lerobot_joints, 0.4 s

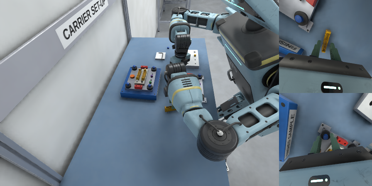R joints 119 44 -93 134 -92 88 -30, 362 -157 46, 0 -1 -100, -87 -49 0, 30. L joints 111 30 -83 114 85 -96 -88, 436 93 48, 0 0 -100, -16 99 0, 30. Torso joints 385. Base. Camera 553 613 670, 6 -70 -71, -100 0 -9
{"right_j1.pos": 119.1, "right_j2.pos": 44.2, "right_j3.pos": -92.9, "right_j4.pos": 133.5, "right_j5.pos": -91.8, "right_j6.pos": 88.3, "right_j7.pos": -29.9, "right_grip.pos": 27, "left_j1.pos": 110.7, "left_j2.pos": 30.2, "left_j3.pos": -82.8, "left_j4.pos": 113.5, "left_j5.pos": 85.4, "left_j6.pos": -95.5, "left_j7.pos": -88.2, "left_grip.pos": 27, "t1.pos": 384.7, "forward.pos": 0.0, "left.pos": 0.0, "turn_left.pos": 0.0}

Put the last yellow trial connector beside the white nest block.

{"right_j1.pos": 121.7, "right_j2.pos": 44.3, "right_j3.pos": -92.4, "right_j4.pos": 133.6, "right_j5.pos": -88.9, "right_j6.pos": 88.6, "right_j7.pos": -30.0, "right_grip.pos": 27, "left_j1.pos": 109.0, "left_j2.pos": 30.3, "left_j3.pos": -84.1, "left_j4.pos": 113.8, "left_j5.pos": 82.5, "left_j6.pos": -94.1, "left_j7.pos": -88.3, "left_grip.pos": 27, "t1.pos": 383.3, "forward.pos": 0.0, "left.pos": -0.2, "turn_left.pos": 0.0}
